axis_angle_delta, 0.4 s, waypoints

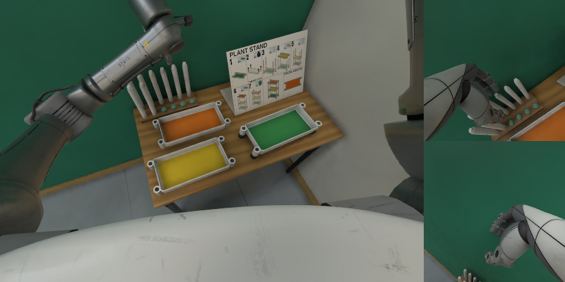R 733 83 836, -12 44 -89, 88 47 12, 44, tips 14 21 134, 26 80 135, 7 81 135, -11 44 71. L 705 93 332, 0 0 -100, -98 -19 0, 42, tips 14 -21 134, 26 -80 135, 7 -80 135, -11 -44 71. Base. Head -6 61. Camera 122 -5 751, 47 -5 -88, -10 -100 0

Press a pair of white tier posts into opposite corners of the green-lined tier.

right position: 0.0 0.4 -4.4; rotation: -0.31 -0.71 0.63 5.5; gripper: 3.3; thumb: 0.1 0.5 0.0; index: 0.0 -0.5 0.0; middle: 0.0 -0.5 0.0; ring: 0.0 0.0 0.0
left position: -0.8 3.1 -2.3; rotation: 0.13 -0.41 -0.90 4.5; gripper: 3.3; thumb: 0.1 -0.4 0.0; index: 0.0 0.3 0.0; middle: 0.0 0.5 0.0; ring: 0.0 0.0 0.0
